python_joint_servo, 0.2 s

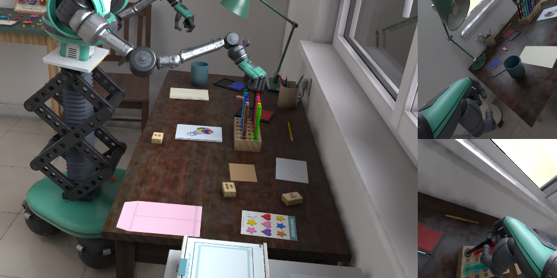R joints 62 11 -33 63 4 -79 47, 713 -175 149, 8 -2 -100, 91 -41 8, 2, tips 18 34 106, 19 57 108, 7 45 63, -10 42 56, -22 41 51. L joints -14 44 51 119 75 -91 -25, 356 467 196, 0 -1 -100, -94 34 0, 14, tips 17 -27 107, 17 -67 108, 7 -43 74, -10 -40 66, -21 -39 60. Torso joints 239. Base. Camera 622 -1859 780, -4 90 -44, 99 8 8
right.servo_j([1.085, 0.186, -0.579, 1.105, 0.067, -1.372, 0.827])
right.gripper.move(0.002)
right.move_thumb(0.018, 0.034, 0.106)
right.move_index(0.019, 0.057, 0.108)
right.move_middle(0.007, 0.045, 0.063)
right.move_ring(-0.010, 0.042, 0.056)
right.move_little(-0.022, 0.041, 0.051)
left.servo_j([-0.248, 0.769, 0.898, 2.075, 1.310, -1.596, -0.434])
left.gripper.move(0.014)
left.move_thumb(0.017, -0.027, 0.107)
left.move_index(0.017, -0.067, 0.108)
left.move_middle(0.007, -0.043, 0.074)
left.move_ring(-0.010, -0.040, 0.066)
left.move_little(-0.021, -0.039, 0.060)
torso.move(0.239)
base.move(0.000, 0.000, 0.000)

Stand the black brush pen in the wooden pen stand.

right.servo_j([1.080, 0.185, -0.580, 1.099, 0.065, -1.362, 0.830])
right.gripper.move(0.000)
right.move_thumb(0.018, 0.042, 0.102)
right.move_index(0.020, 0.048, 0.103)
right.move_ring(-0.010, 0.042, 0.057)
right.move_little(-0.021, 0.041, 0.051)
left.gripper.move(0.013)
left.move_thumb(0.017, -0.026, 0.107)
